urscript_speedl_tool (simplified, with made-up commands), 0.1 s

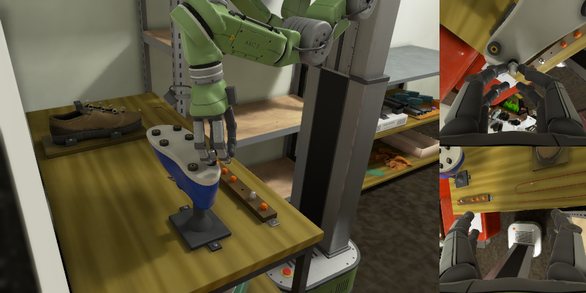R -29 270 1167, -18 87 -45, -44 34 83, 126, tips 18 -74 147, 18 74 147, -18 74 147, -18 -74 147. L 7 342 617, 17 98 -5, 29 0 96, 15, tips 18 15 147, 18 -15 147, -18 -13 147, -18 14 146. Base. Camera 538, 1 47 88, 100 -2 0

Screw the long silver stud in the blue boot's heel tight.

right: speedl(in_tool([0.000, 0.000, 0.000, 0.00, 0.00, 0.00]), a=5)
right: rq_move(0)
right: set_thumb([0.000, 0.000, 0.000])
right: set_index([0.000, 0.000, 0.000])
right: set_middle([0.000, 0.000, 0.000])
right: set_ring([0.000, 0.000, 0.000])
left: speedl(in_tool([0.006, -0.028, -0.003, 0.31, 0.01, 1.79]), a=5)
left: rq_move(255)
left: set_thumb([0.000, -0.058, -0.028])
left: set_index([0.000, 0.082, -0.036])
left: set_middle([0.000, 0.083, -0.030])
left: set_ring([0.000, -0.072, -0.040])
set_base([0.000, 0.000, 0.00])
